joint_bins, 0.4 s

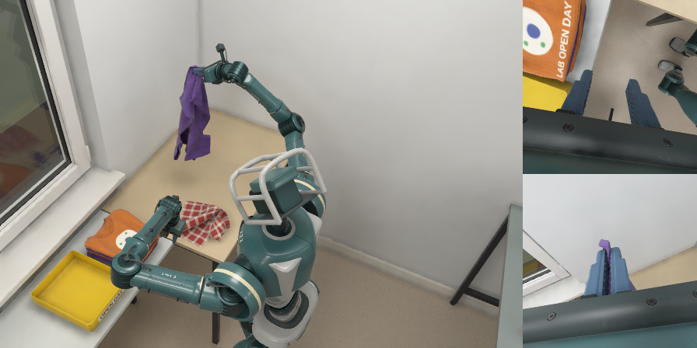R joints 113 54 -66 78 -119 75 30, 615 -402 641, 92 -12 -38, -14 -99 -4, 5. L joints 97 24 -100 105 85 -77 3, 446 35 212, 18 -6 -98, -97 -19 -16, 44. Torso joints 450. Base. Camera -318 857 1649, 31 -64 -70, -86 -50 7

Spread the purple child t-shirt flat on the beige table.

128 128 128 128 128 128 128 15 128 128 128 128 128 128 128 101 128 120 98 132
